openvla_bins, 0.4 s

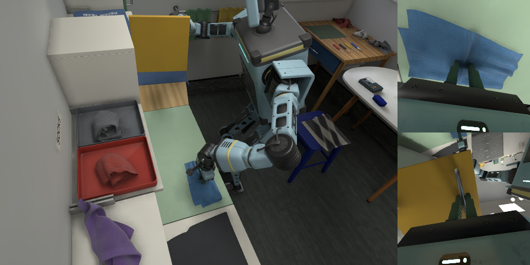R -99 -413 1176, 22 85 -47, 96 -12 23, 10. L 18 224 1138, -10 66 75, -35 -73 59, 22. Base. Camera 1012, 10 -65 -75

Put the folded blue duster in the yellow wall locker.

128 128 128 128 128 128 0 128 127 126 128 128 128 56 128 128 128
